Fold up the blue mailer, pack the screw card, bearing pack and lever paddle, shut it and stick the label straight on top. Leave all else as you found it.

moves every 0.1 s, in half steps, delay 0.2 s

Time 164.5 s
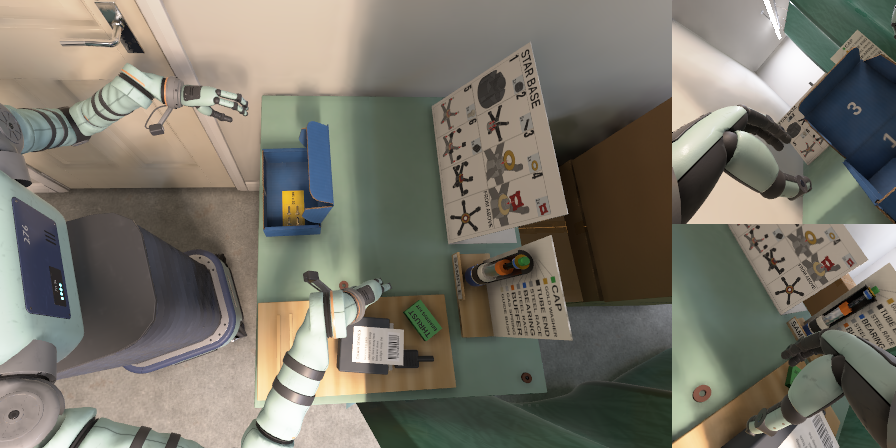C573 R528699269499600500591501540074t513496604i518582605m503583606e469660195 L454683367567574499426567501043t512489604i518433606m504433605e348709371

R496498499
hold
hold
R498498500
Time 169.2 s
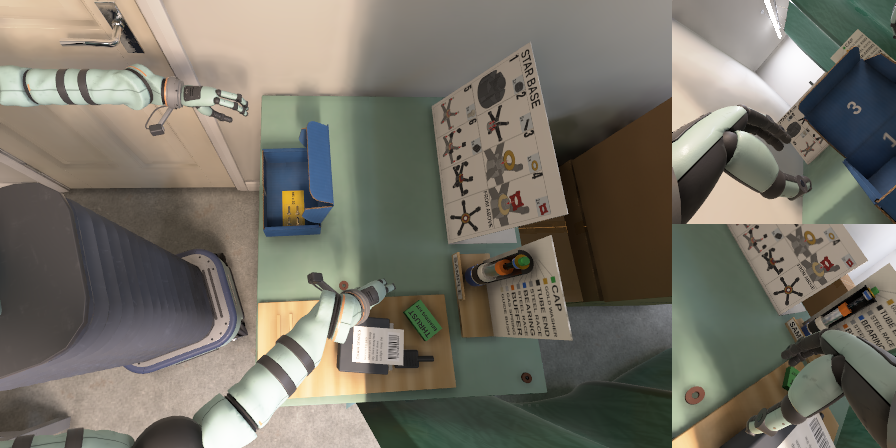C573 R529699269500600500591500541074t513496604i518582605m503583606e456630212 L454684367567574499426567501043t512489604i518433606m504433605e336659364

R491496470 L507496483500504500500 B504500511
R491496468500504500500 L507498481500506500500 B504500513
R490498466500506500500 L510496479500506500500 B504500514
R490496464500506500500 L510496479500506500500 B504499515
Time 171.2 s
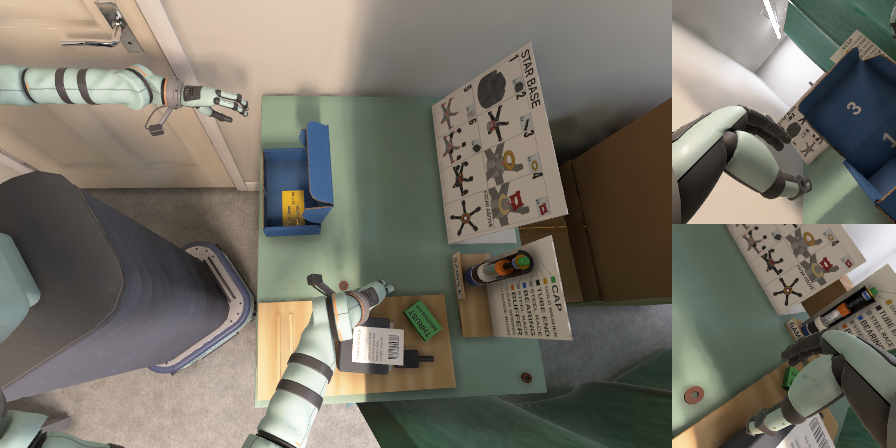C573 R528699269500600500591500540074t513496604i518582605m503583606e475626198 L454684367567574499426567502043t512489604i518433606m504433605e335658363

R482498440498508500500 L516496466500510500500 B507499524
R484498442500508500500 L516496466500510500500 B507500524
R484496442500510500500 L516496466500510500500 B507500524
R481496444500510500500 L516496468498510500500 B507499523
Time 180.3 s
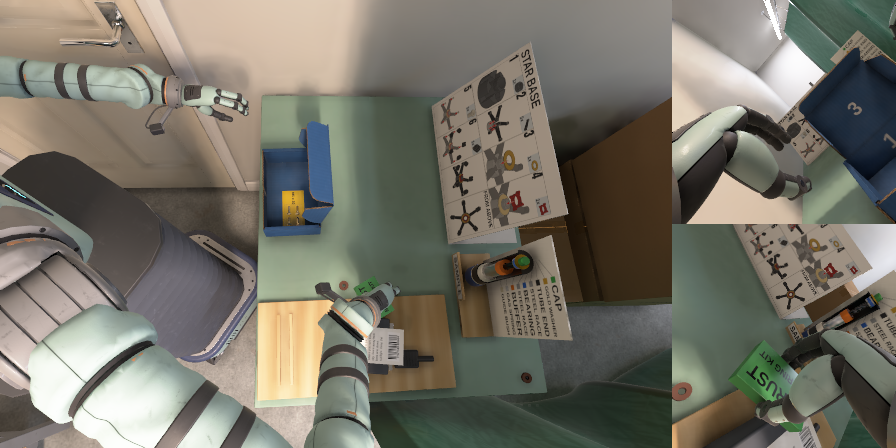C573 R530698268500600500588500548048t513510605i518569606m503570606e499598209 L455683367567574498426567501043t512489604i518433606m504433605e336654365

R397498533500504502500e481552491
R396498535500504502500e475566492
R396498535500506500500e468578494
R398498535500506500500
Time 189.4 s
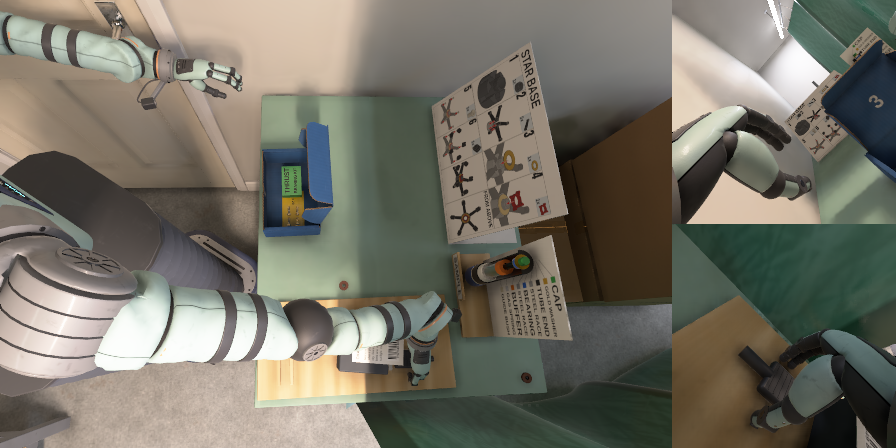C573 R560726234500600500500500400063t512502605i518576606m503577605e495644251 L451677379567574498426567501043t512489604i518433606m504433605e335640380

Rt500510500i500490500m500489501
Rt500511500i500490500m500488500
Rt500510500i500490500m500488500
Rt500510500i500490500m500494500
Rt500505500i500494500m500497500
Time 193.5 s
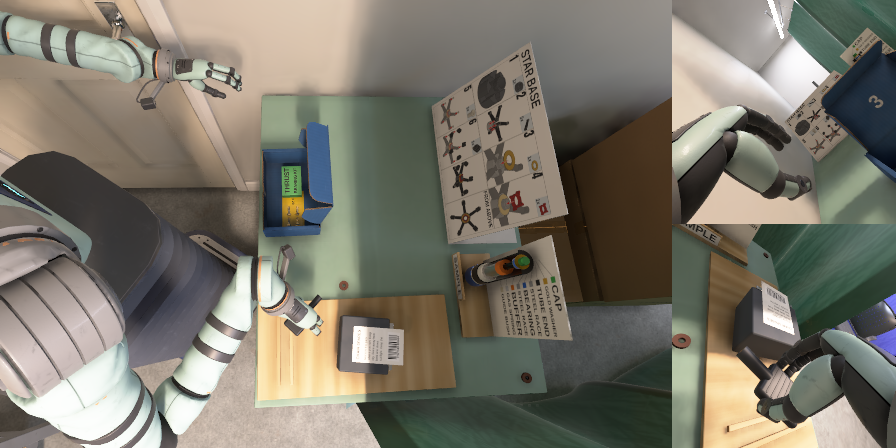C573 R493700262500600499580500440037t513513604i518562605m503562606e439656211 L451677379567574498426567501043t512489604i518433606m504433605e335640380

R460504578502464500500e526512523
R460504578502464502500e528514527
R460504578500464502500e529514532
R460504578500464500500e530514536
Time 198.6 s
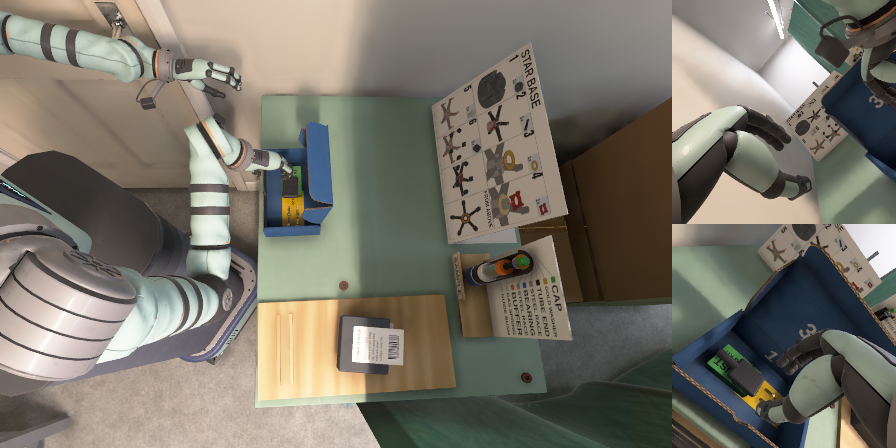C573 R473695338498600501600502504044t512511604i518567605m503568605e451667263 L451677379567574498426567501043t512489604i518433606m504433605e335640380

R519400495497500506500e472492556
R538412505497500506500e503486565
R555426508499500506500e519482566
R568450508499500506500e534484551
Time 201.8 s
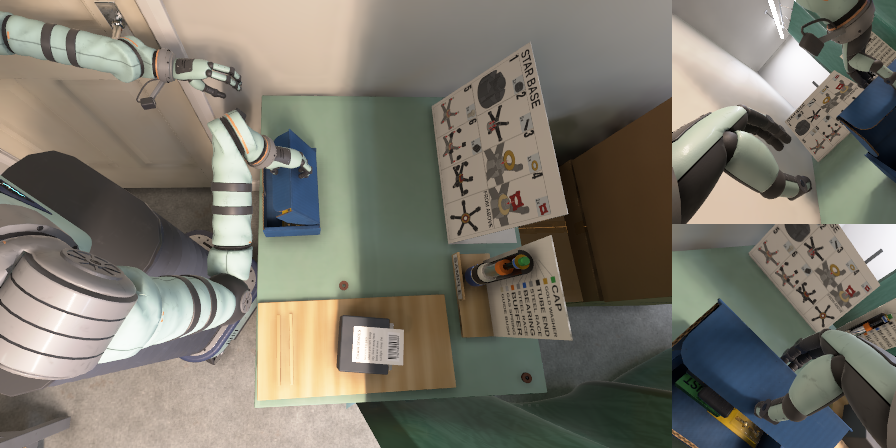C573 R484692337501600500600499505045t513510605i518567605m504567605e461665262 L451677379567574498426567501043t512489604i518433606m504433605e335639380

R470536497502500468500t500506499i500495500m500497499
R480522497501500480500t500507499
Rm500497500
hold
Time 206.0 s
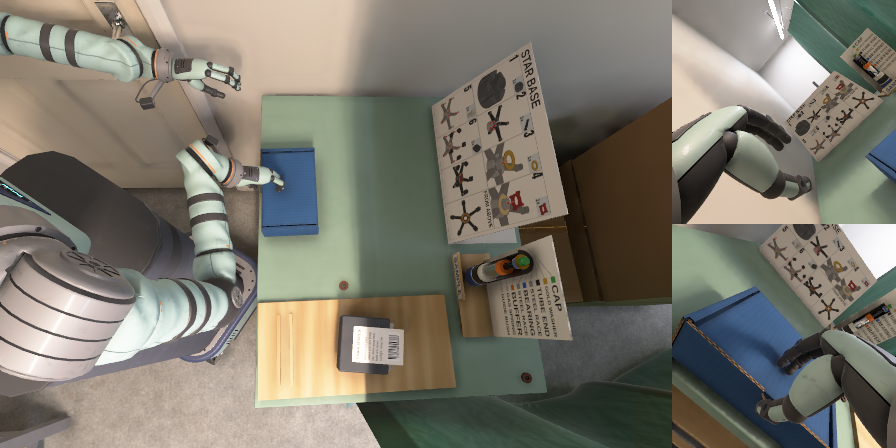C573 R469714337510600501599490505044t513511604i518567606m503568605e456667262 L451677379567574498426567501043t512489604i518433606m504433605e335640380

hold
R502476490t500501500i500498499m500498500
R504448478497500506500t500502500m500499500
R517444452494500509500t500507499i500495499m500498499e500502455
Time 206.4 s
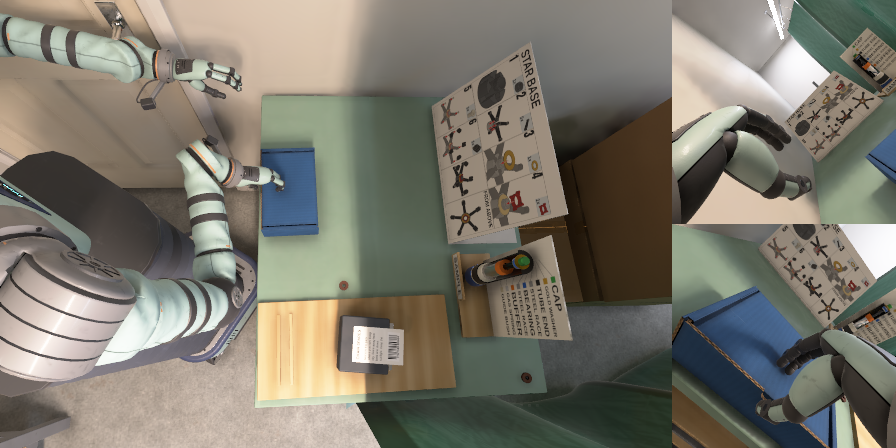C573 R469713337510600501599490505044t513511604i518567606m503568605e456667262 L451677378567574498426567501043t512489604i518433606m504433605e335640379

R528454424494498513500t501513498i500492499m500496499e510498433
R532462408491498517500t500501500i500500501m500499500e508494422
R537468405489498518500t500504500i500497500m500497500e505490424
R541472408489498518500t499495501i500503500m500500501e507486428
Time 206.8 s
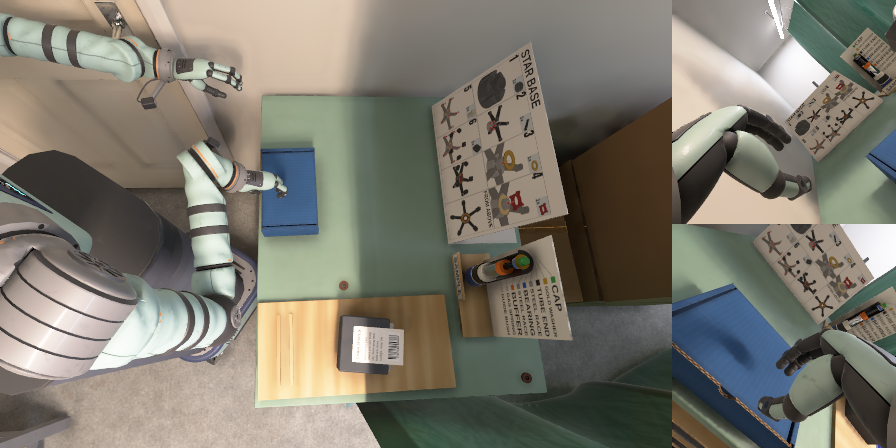C573 R473703327503600497600497506034t513517604i518562605m504565605e456667252 L451677379567574498426567501043t512489604i518433606m504433605e335641379

R544474410489498516500e509484435
R553480418487498516500i500502500e516480442
R560488425487498518500e522478453
R567492431489500518500e531474461
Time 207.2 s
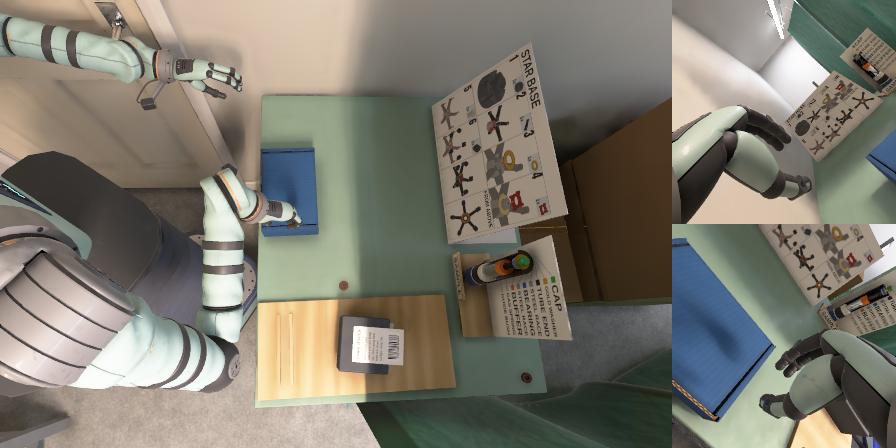C573 R481697306489599490599512507034t513517604i518562605m504564606e458664235 L451677378567574498426567501043t512489604i518433606m504433605e335640379

R572496436489500518500e538474466
R574498438489498518500e539472472
R574498440489498518500e541470477
R574498440489498518500
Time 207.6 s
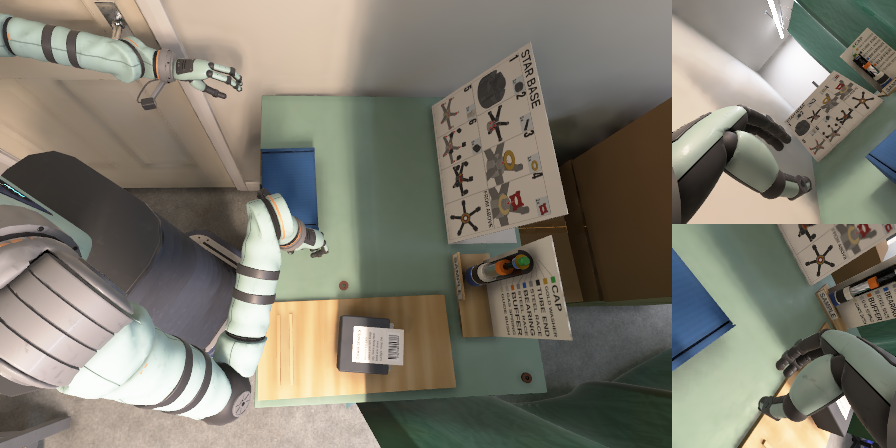C573 R496696290475595481596527506036t513515604i518563605m504564606e465658225 L451677378567574498426567501043t512489604i518433606m504433605e335641379

R572498439489498516500
R571498441489498516500
R574498440489498518500
R572498439489498518500
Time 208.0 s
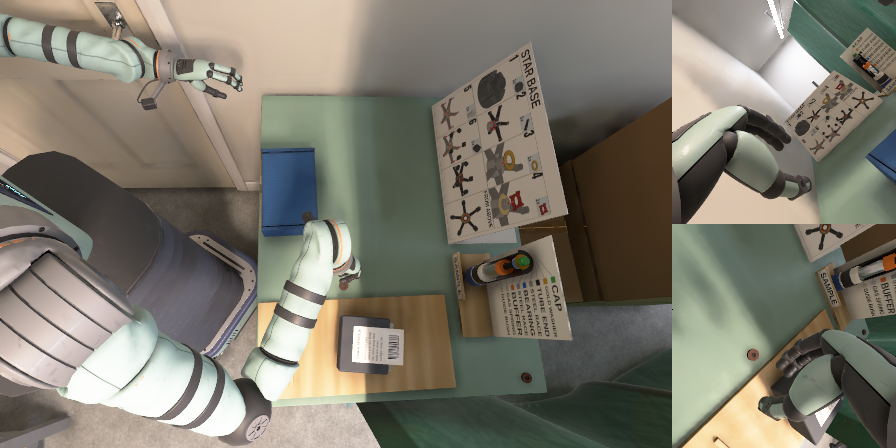C573 R512696277461588473591541505036t513515604i518563605m504564606e474651221 L452677378567574498426567501043t512489604i518433606m504433605e335641379

R572498439489498516500
R572498439489498516500
R572498439489498516500
R572498439487498516500
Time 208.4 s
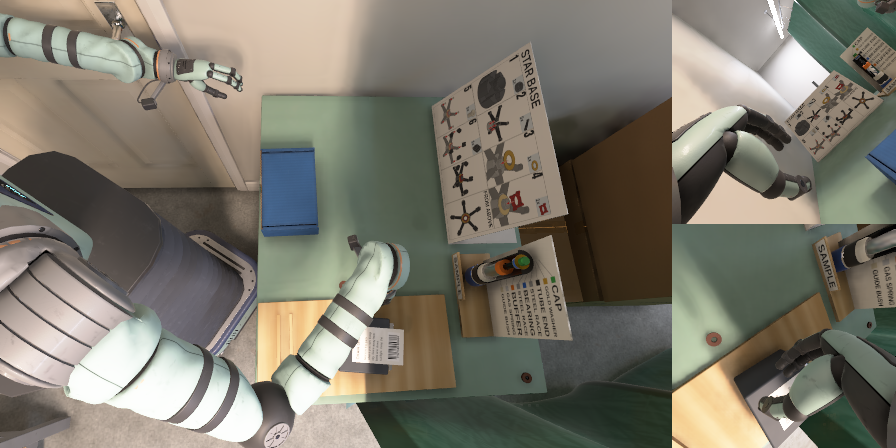C573 R528696263449579465584555502036t513515604i518563605m504564606e483645221 L452677378567574498426567501043t512489604i518433606m504433605e335641379

R571498441487496516500
R571500441489496516500
R567500445489498516500
R538496466492498509500
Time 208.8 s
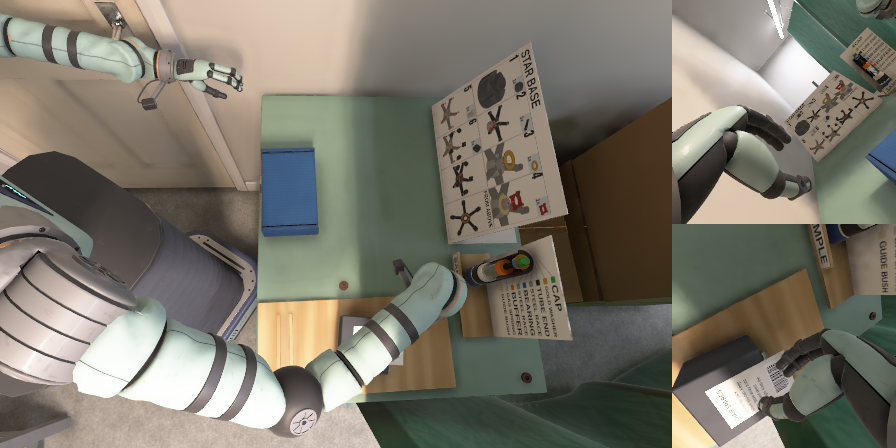C573 R545696249439567458575567498036t513515604i518563605m504564606e493639228 L452677378567574498426567501043t512489604i518433606m504433605e335641379

R510496488
hold
hold
hold
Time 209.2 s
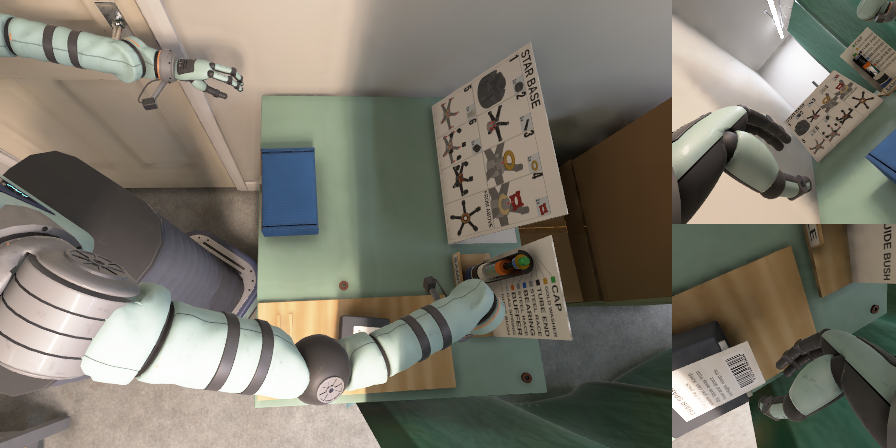C573 R554697242434560454569573496036t513515604i518563605m504564606e500634237 L452677378567574498426567501043t512489604i518433606m504433605e335641379

hold
R498496502
R495496503
hold
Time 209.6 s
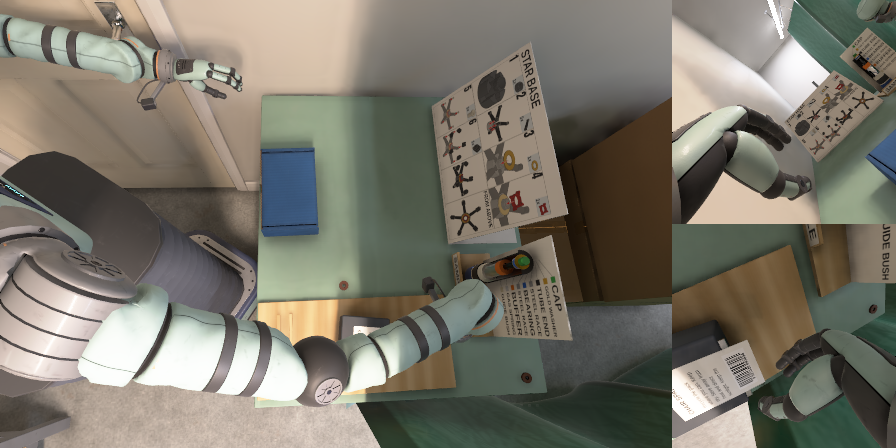C573 R554696241435560454569572496036t513515604i518563605m504564606e500634237 L452677378567574498426567501043t512489604i518433606m504433605e335641379

hold
hold
R501518496t500505500i500496500m500495499
R505542495
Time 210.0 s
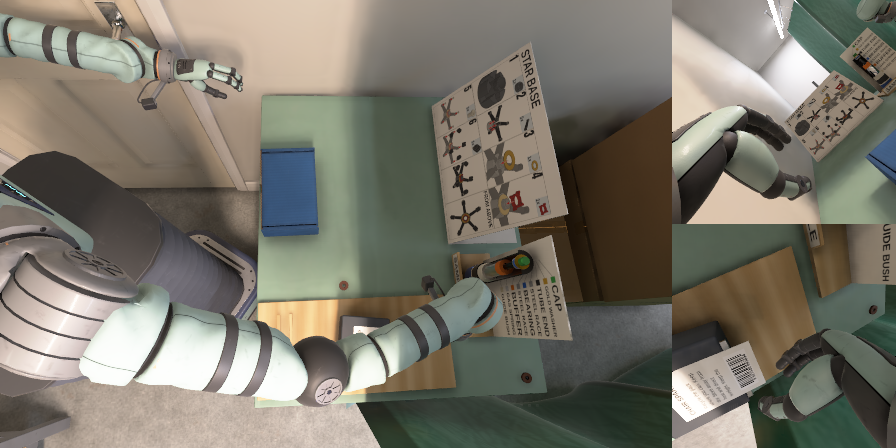C573 R554696242435560454569572496036t513515604i518563605m504564606e500634237 L452677378567574498426567501043t512489604i518433606m504433605e335641379

R505548497t500502500i500498500m500498499
R500546500t500504500i500498500m500499500
R486532502t500501500m500499500
R469518501500500498500t500504499
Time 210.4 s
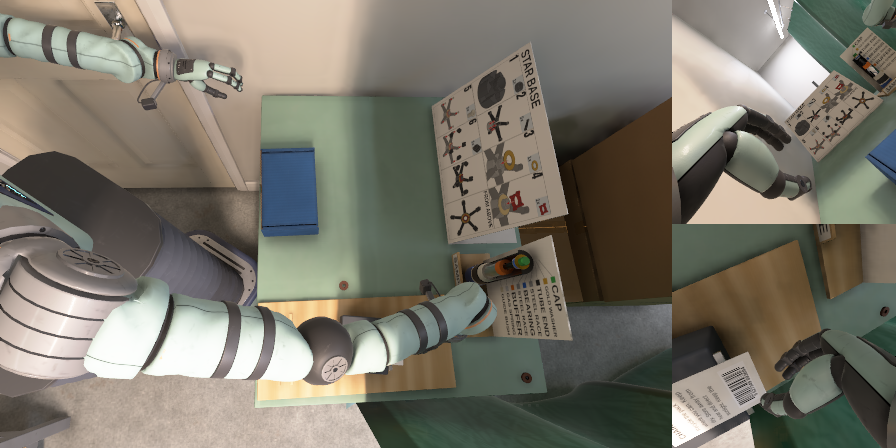C573 R555706241434560454569572496029t513519604i518560605m504560605e502634244 L452677378567574498426567501043t512489604i518433606m504433605e335641379

R462506499t501510498i500494499m500496499
R466498498t500502500i500499500m500499500
R480496499t500497501i500501501
R492496501i500503501
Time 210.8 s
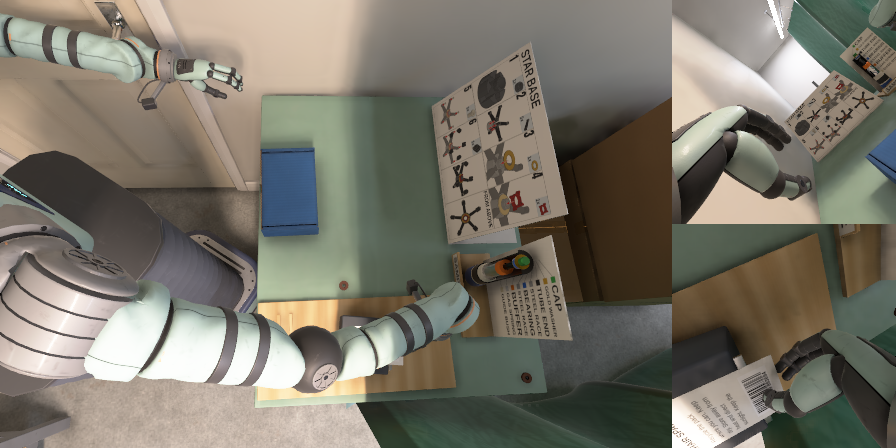C573 R549710241435560454569572496019t513525603i518556605m504558605e498638240 L452677378567574498426567501043t512489604i518433606m504433605e335641379

hold
hold
Rt500503500i500496500m500498500
Rt500506500i500494500m500496500
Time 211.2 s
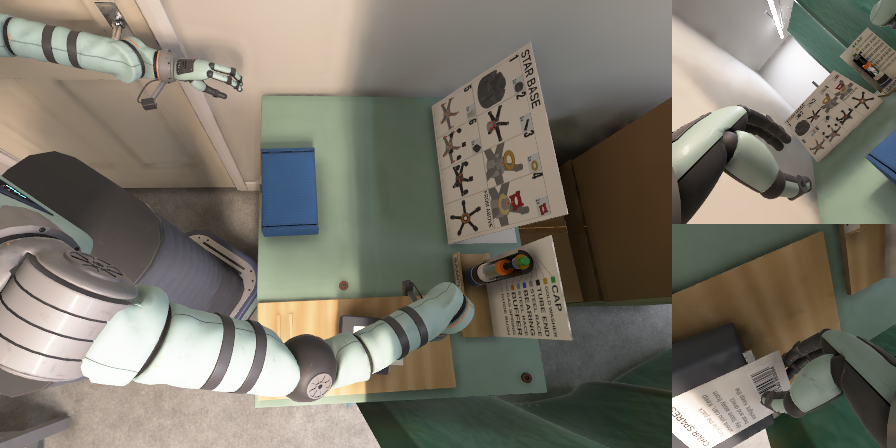C573 R548710242435560454569572495025t513521604i518559605m504558605e497639238 L452677378567574498426567501043t512489604i518433606m504433605e335641379

hold
Rt500505500i500494500m500496500
Rt500504500i500494500m500496500
Rt500504500i500494500m500496500
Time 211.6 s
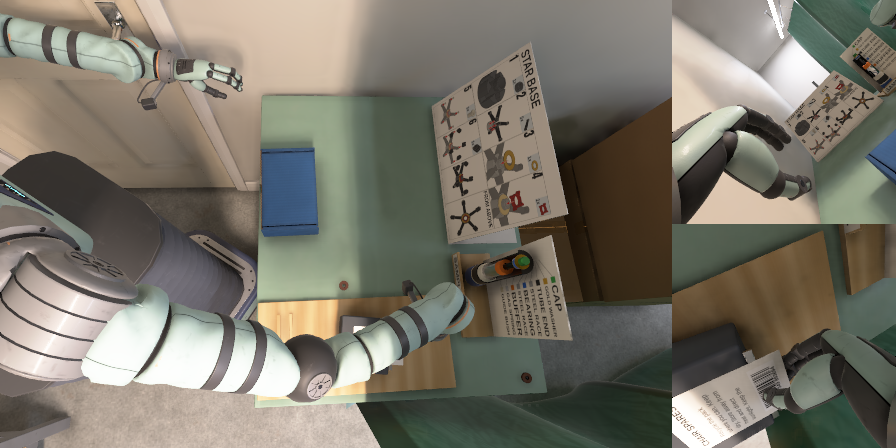C573 R548710241435560454569572496015t513526605i518553606m504554605e497639238 L452677378567574498426567501043t512489604i518433606m504433605e335641379

Rt500504500i500494500m500496501
Rt500505500i500494500m500496501
Rt499500500i500494499m500495500
Ri500498499m500494500
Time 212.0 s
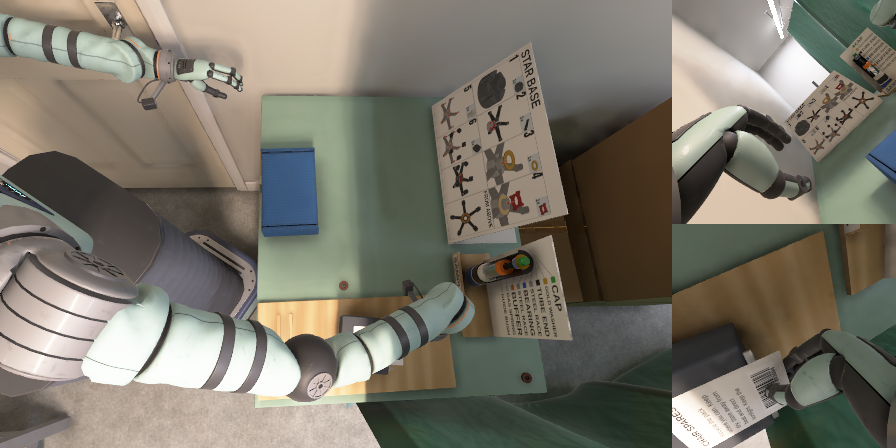C573 R548710242435560454569572496006t513529605i518547606m504550606e497639238 L452677378567574498426567501043t512489604i518433606m504433605e335641379

Rt500500499m500494499
Rt501511497i499494499m500498499
R496496499t502519494i499488496m500497497
Rt503524491i498485494m500495496
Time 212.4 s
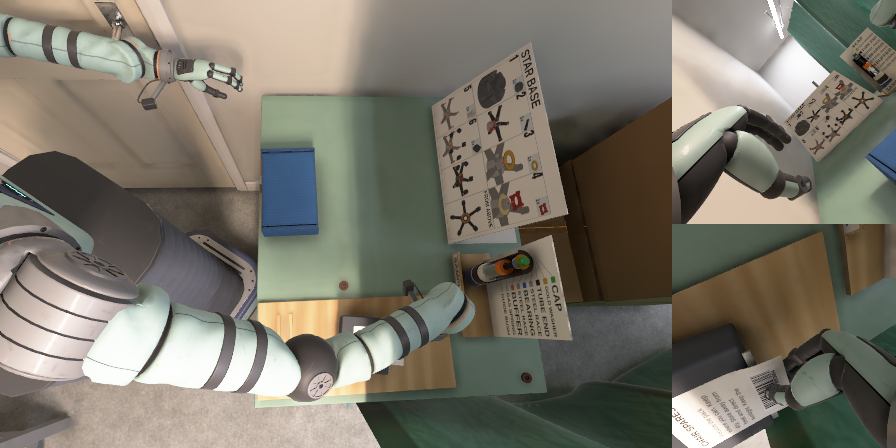C573 R548710242435560454569572496004t512528605i518544605m503545606e497639238 L452677378567574498426567501043t512489604i518433606m504433605e335641379

R498496500t503522491
R498490500i498490495
R498478500i497492496
R500468500
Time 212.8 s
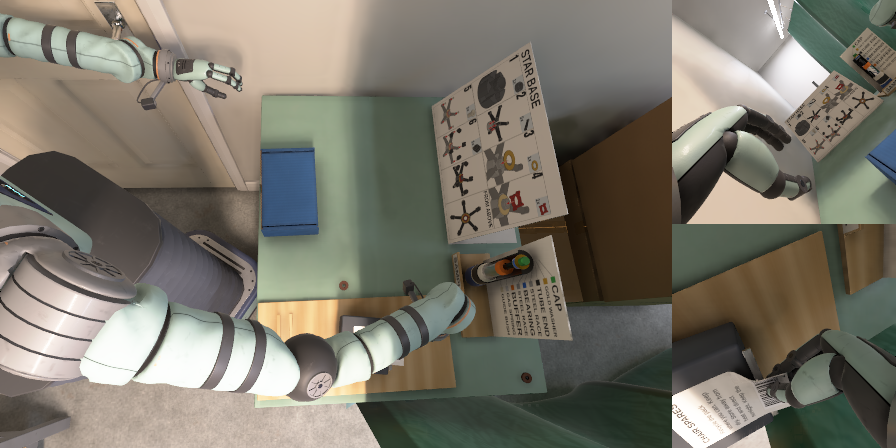C573 R548709241434560454569572495000t512531604i519538604m503544604e497639238 L451677378567574498426567501043t512489604i518433606m504433605e335641379

R502460498i499490495
R502456498t503513495i500493497m501498499
R498452500
R496444499
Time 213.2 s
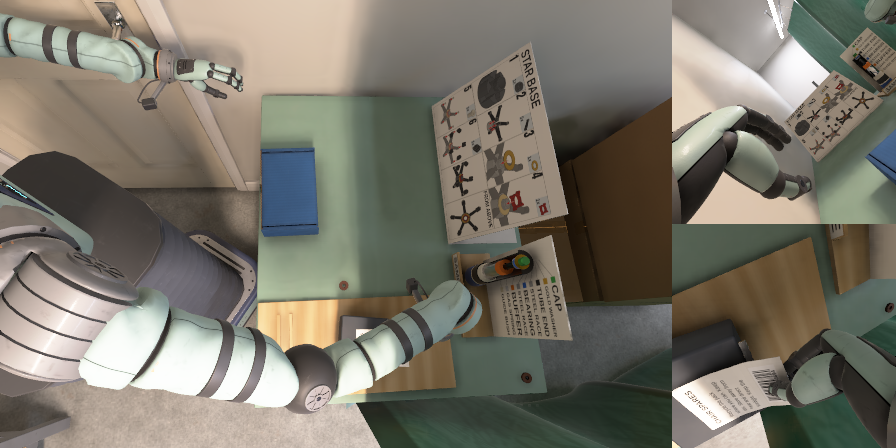C573 R548701242435560454569572496000t511534604i516541605m503544604e496638233 L452677378567574498426567501043t512489604i518433606m504433605e335641379

R496436499t504513495i499491496
R496434501t504515494i499490496m500496499
R494436499t504517493i499489495m500496498
R494460499t504518492i499488494m500495498
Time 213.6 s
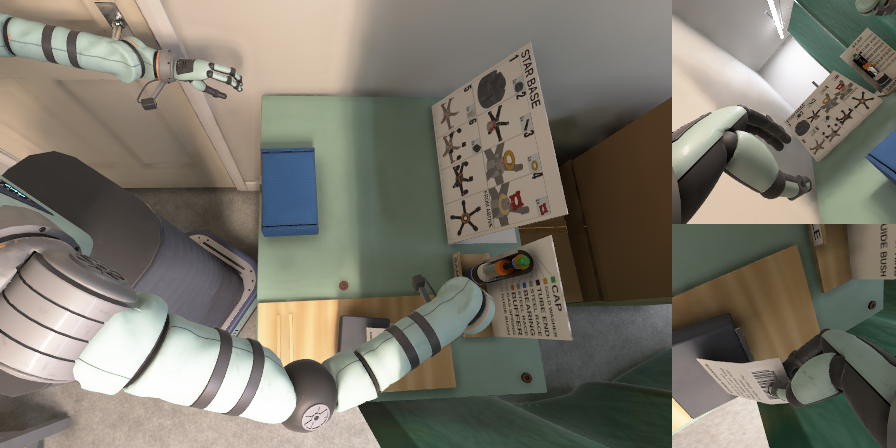C573 R548688242435561454570572496000t512534604i517541605m504545604e497634228 L452677378567574498426567501043t512489604i518433606m504433605e335641379

Rt503520492i497487494m500494498
R498496500t504520492
R498496500
R498496502
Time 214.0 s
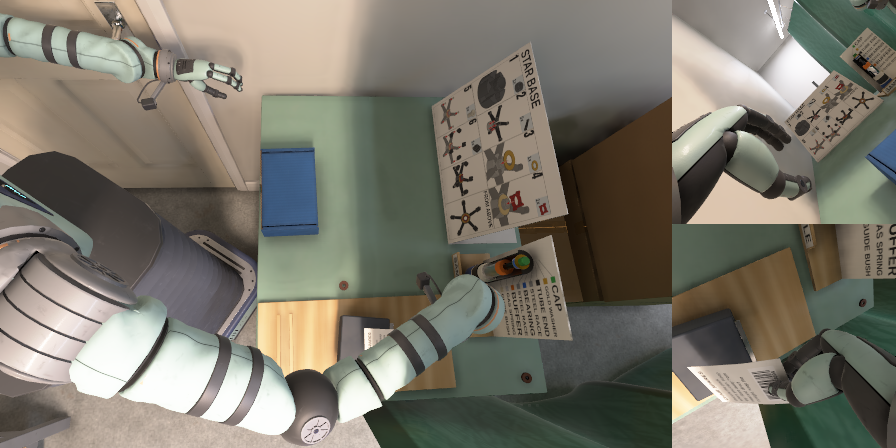C573 R548684242435560454569572496000t512534604i517540605m504544605e497633226 L452677378567574498426567501043t512489604i518433606m504433605e335641379

R497496506 B500500499
R498496512500498500500 B499499496
R499496520 B498498494
R501498527500496500500 B497497491
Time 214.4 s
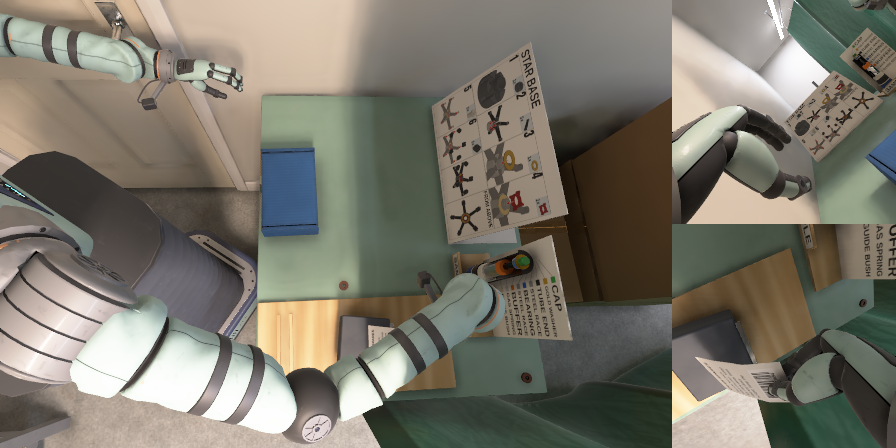C573 R548683242435560454569572496000t511533604i517540605m504544605e497633227 L452677378567574498426567502043t512489604i518433606m504433605e335641379

R502498533500496500500e507510530 B496496489
R503496539500494500500 B495496487
R502496547500494500500 B495496485
R500496555500494500500 B495495483
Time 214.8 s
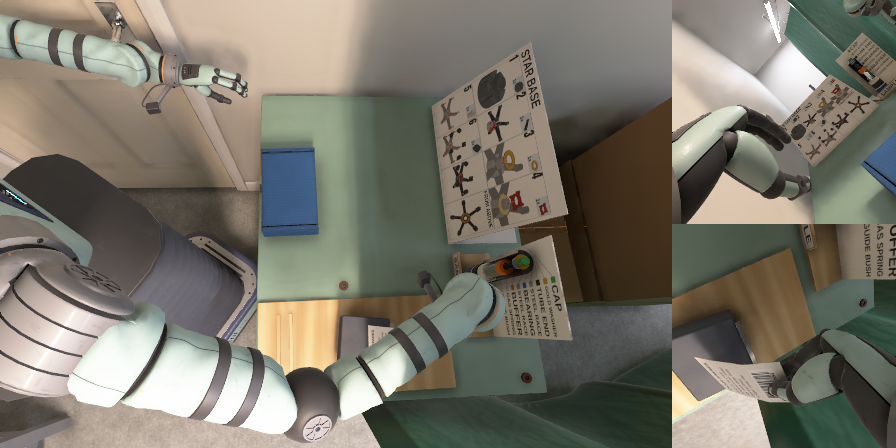C573 R548684242435560454569572495000t511533604i517540605m504544605e497634227 L455677374567574496426567504043t512489604i518433606m504433605e338641379

R504496560502492498500t506521491m500495497 B494494481
R505496564502492498500 B493494480
R505498566500492500500 B493494479
R504496568500492500500 B493493478
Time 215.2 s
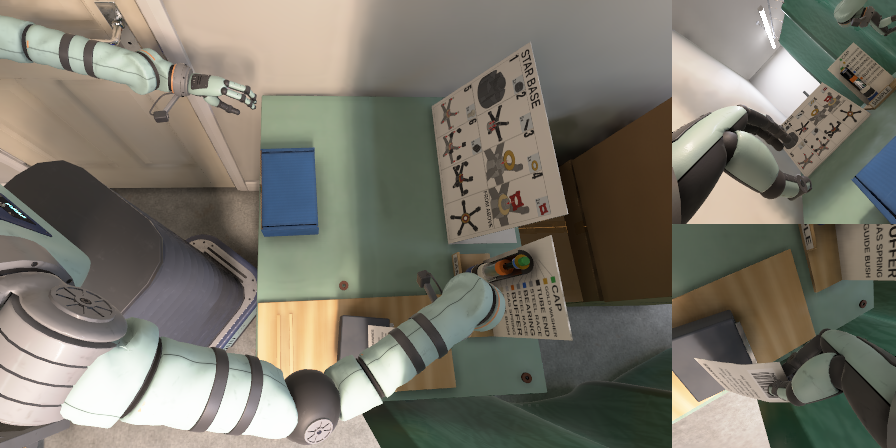C573 R548684242435560454569572496000t512533604i517540605m504544605e498635226 L461677367567574492426567508043t512489604i518433606m504433605e343641378

R504496570500490500500 B492493477
R504496572500490498500 B492493477
R504496572500492498500 B493493477
R504496570500492500500 B493493478
